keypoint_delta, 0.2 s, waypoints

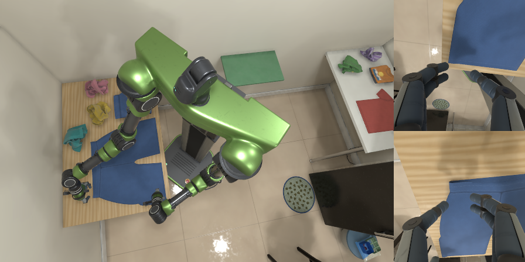R -550 1383 4, 0 100 0, -18 0 98, 40, tips 0 -29 146, 12 28 146, -12 28 146. L -113 1382 -35, 0 100 0, -22 0 98, 40, tips 0 29 146, 12 -28 147, -12 -28 147. Base. Camera 1524, 8 95 29, 100 -9 0

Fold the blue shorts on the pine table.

R500549499500500496499501505t500500500i500500501m500500501 L500549500501499496497500504t500500500i500500501m500500501 B499500500
